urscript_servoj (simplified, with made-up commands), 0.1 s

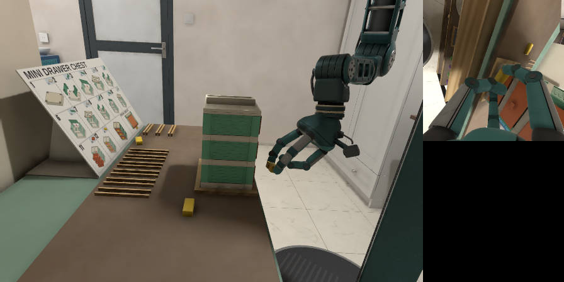R joints -83 -19 112 9 -85 46, 146 277 76, 40 50 -76, 70 37 61, 37, tips 0 17 126, 25 14 154, -30 17 155. Torso joints 787. Base. Camera -42 783 345, 57 -73 -38, -77 -63 5
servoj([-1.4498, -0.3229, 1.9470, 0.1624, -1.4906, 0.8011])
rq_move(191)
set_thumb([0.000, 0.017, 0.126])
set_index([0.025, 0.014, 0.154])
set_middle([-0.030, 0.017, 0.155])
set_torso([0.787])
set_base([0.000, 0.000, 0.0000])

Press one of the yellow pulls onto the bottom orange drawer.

servoj([-1.1804, -0.2901, 1.9934, 0.2276, -1.7337, 0.5896])
rq_move(217)
set_index([0.011, 0.007, 0.149])
set_middle([-0.018, 0.010, 0.152])
set_base([0.000, 0.000, -0.0001])
